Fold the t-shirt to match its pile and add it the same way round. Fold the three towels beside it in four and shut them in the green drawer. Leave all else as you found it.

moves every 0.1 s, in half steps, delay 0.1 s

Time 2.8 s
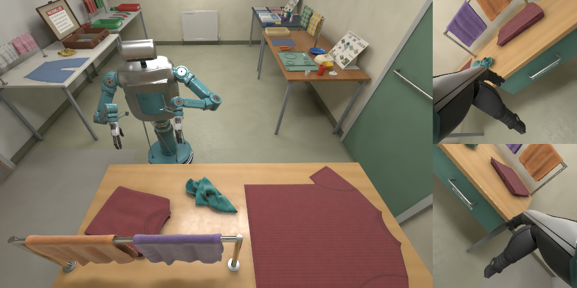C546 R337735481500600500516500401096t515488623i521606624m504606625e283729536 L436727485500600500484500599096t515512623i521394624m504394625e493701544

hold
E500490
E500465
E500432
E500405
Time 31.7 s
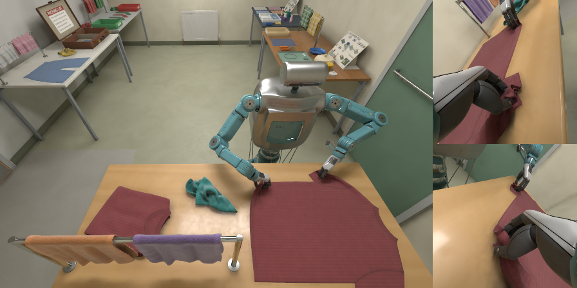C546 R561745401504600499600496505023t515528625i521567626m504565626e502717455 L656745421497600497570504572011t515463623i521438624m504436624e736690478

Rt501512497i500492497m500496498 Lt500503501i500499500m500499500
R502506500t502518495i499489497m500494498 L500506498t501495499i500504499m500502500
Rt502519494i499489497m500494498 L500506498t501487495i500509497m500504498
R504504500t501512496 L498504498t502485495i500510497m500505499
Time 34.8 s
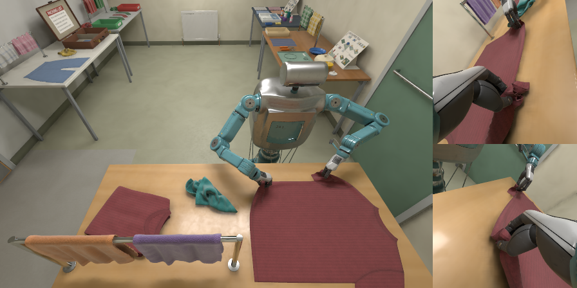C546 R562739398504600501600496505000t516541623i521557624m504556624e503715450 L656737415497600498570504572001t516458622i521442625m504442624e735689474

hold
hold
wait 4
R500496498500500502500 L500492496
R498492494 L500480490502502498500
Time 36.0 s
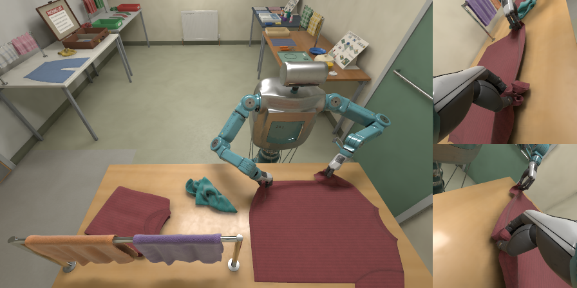C546 R562736396502600501600498504000t516541623i521557624m504556624e504713448 L657731412499600498571502570001t516458622i521442624m504442624e734689470

R498482480498502502500 L501462466502506498500
R498484480500502502500 L501466466502506500500
R498486480500502502500 L503472466502504500500
R498490478500502502500 L503478464500504498500
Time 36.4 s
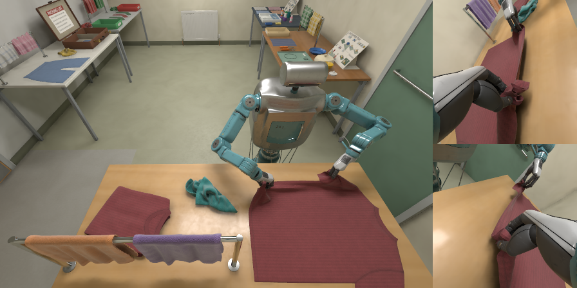C546 R561731391501600500600499503000t516541623i521557624m504556624e506710443 L657722404499600500575500566001t516458622i521442624m504442624e731689462

R498492476502502502500 L503482460500506498500
R498494474 L503486458
R500496472504502500500 L501488456500504500500
R498496470504502500500 L501488454500504500500
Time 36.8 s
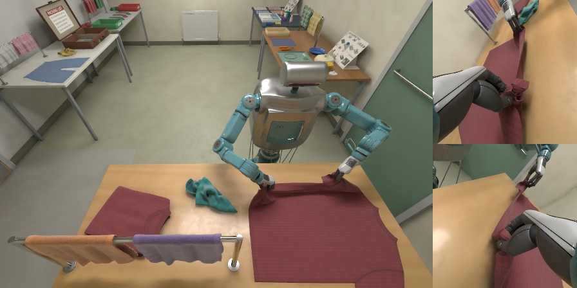C546 R561730387500600501600500502000t516541623i521557624m504556624e508708440 L658718396500600500577500564001t516458622i521442624m504442624e728690457

R498494470504502500500 L501488450500504500500
R500496470504502500500 L501490450498504500500
R500498470504502500500 L499492450498504500500
R500498470504502500500 L499492450500504500500
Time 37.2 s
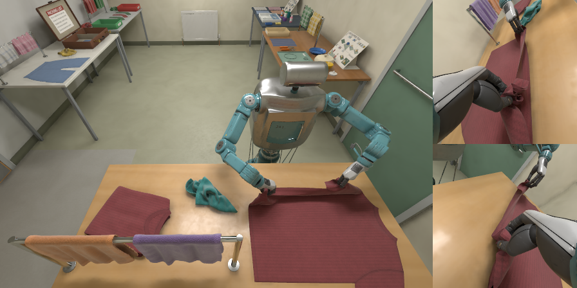C546 R561729380500600505600500500000t516541623i521557624m504556624e511705435 L658716386500600500579500562001t516458622i521442624m504442624e723690450

R498498472504502500500 L501494450500506500500
R498498474504502500500 L501498452
R500500476504504502500 L501502454498504498500
R500502478504504500500 L499504456498504498500
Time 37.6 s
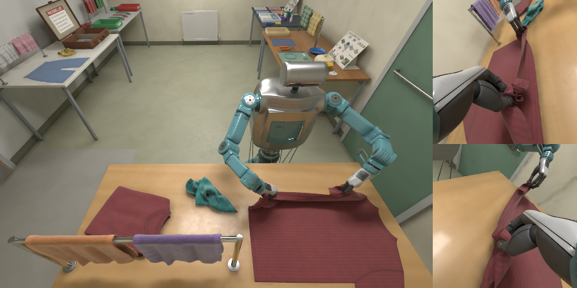C546 R561728374500600508600500499000t516541623i521557624m504556624e516701431 L658715375500600501581500559001t516458622i521442625m504442624e717690442

R498506480506502500500 L499510456500504500500
R498508480506502500500 L501514456500504500500
R500510480506502500500 L501520458500504500500
R500512480506502500500 L499524458498504500500
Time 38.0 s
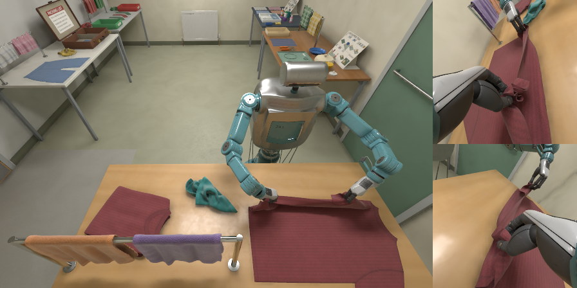C546 R561730370500599513600500497000t516541623i521557624m504556624e520698427 L658717365500600501583499556001t516458622i521442625m504442624e710689436

R498516482506504500500 L499528458498504500500
R498518482504504500500 L501532460500504500500
R500518484504502500500 L501532464500504500500
R500516486504502500500 L499530468498504500500
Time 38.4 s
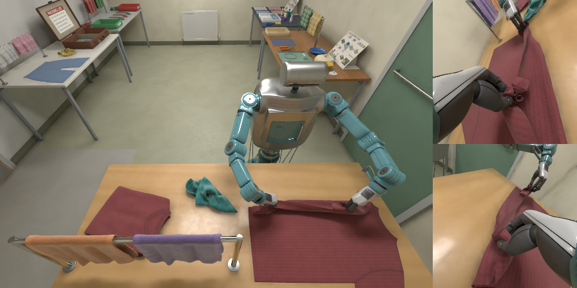C546 R561733366501598517600500494000t516541622i521557624m504556624e524694424 L658723356500600501585500553001t516458622i521442625m504442624e703690431

R500512490504502500500 L498524474
R498508494 L500518480498502498500
R500506498
L500502496500500500500
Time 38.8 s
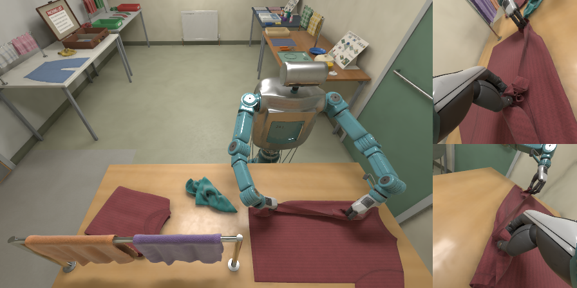C546 R561736364501598520600500493000t516541622i521557624m504556624e528692422 L658728351500600500586500551001t516458622i521442625m504442624e697689428

R500500500
R498500500502500500500 L500500500
hold
hold
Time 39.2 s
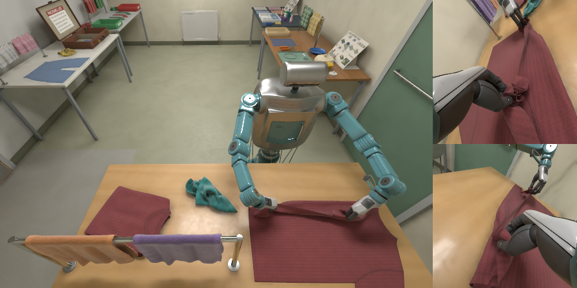C546 R561736364501598521600500493000t516541622i521557624m504556624e528691422 L658728350500600500586500551001t516458622i521442625m504442624e697689428

hold
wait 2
R500494504 L500492508502500500500
R500488510502500500500 L500482516504502502500
R500484514506500500500 L502472524506502504500
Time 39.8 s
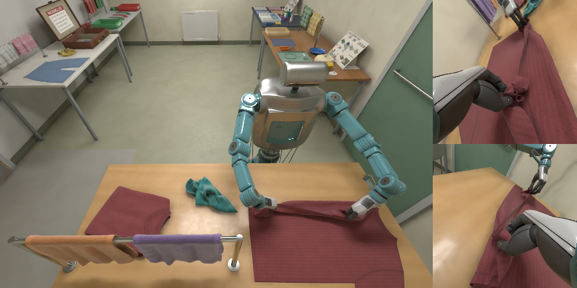C546 R561735364501598521600500493000t516541622i521557624m504556624e527692422 L658727351500600501586499551001t516458622i521442625m504442624e698689428

R500482518508498500500 L502468530508502504500
R502480522508498498500 L501466534508502504500e526490510
R502480526508498498500 L499466538508502504500e528490512
R500484526508498500500 L499468542510502504500
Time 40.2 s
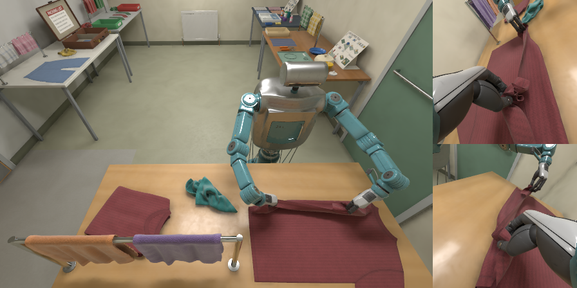C546 R561731369501597526600500494000t516541622i521557624m504556624e525693423 L658720358497600506587500550001t516458622i521442625m504442624e703688431

R500486524508498500500 L499472542510502506500
R502490524508498498500 L501480542510502506500
R502492526508498498500 L501488542510502506500
R500496526510498500500 L499494544510502506500
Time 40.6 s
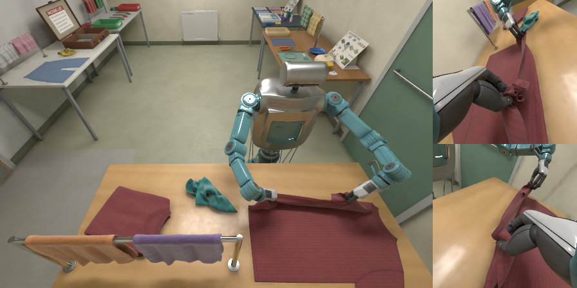C546 R561728374501595531600500496000t516541622i521557624m504556624e523695424 L658715366494599512587500549001t516458622i521442625m504442624e707688433

R500500526512498500500e490502504 L499498546512502506500
R502502524514498500500e490500504 L501502546516504508500
R502504524516498500500e494500502 L499504546516504508500
R502508526516498498500e492500504 L499506548516504508500
